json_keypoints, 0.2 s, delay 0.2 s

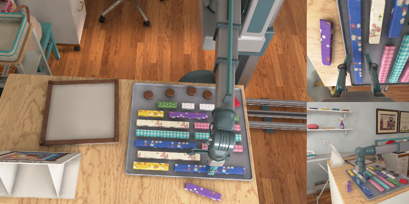R 133 786 41, 0 0 -100, -1 -100 0, 37. Camera 373 1256 1220, -1 -54 -84, -100 -3 3
{"arm": {"points": [134.0, 786.2, 160.7, 133.7, 814.2, 40.6, 133.2, 757.4, 40.8]}}

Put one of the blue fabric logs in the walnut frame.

{"arm": {"points": [134.0, 786.9, 148.6, 133.7, 815.1, 28.6, 133.2, 758.3, 28.6]}}
